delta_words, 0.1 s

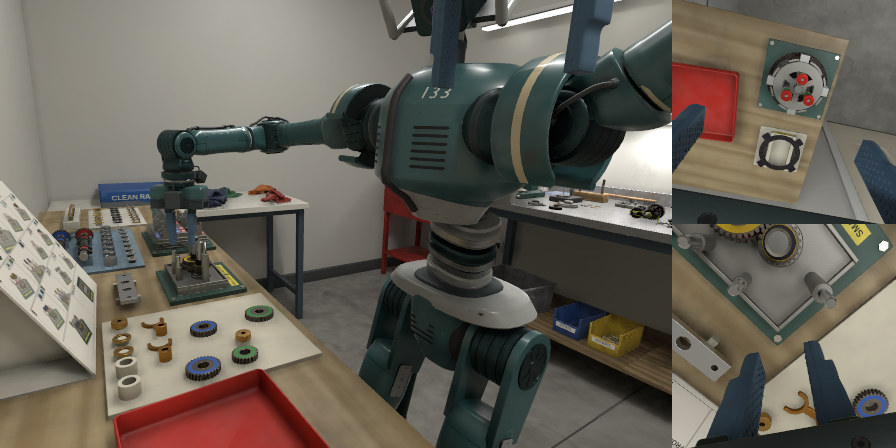R -337 244 854, 0 100 0, 100 0 2, 30. L 126 -54 325, 0 100 0, 51 0 -86, 110. Base. Camera 379, 1 23 97, 100 -3 0

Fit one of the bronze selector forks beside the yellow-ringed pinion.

R right 11 down 11 near 52 tipaway 0 L right 0 B500500500
